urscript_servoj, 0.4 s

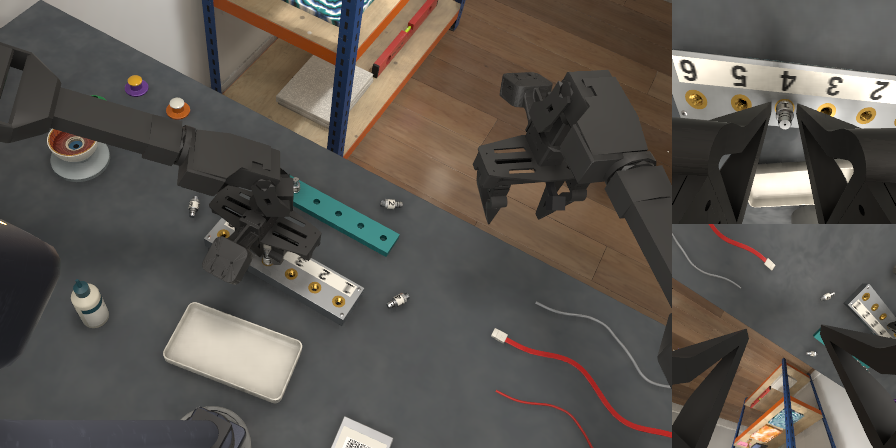R joints 36 8 82 3 90 1, 376 -226 211, -4 4 -100, -58 81 6, 66. L joints 63 26 89 0 64 -121, 270 63 37, 1 -1 -100, -7 -100 0, 23. Camera -163 -172 882, 52 17 -84, 41 -91 8
servoj([0.6295, 0.1434, 1.4356, 0.0558, 1.5760, 0.0110]) # right
rq_move(0) # right
servoj([1.0967, 0.4574, 1.5615, -0.0054, 1.1145, -2.1131]) # left
rq_move(166) # left

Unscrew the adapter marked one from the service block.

servoj([1.0966, 0.4575, 1.5624, -0.0035, 1.1112, -2.1107]) # left
rq_move(209) # left
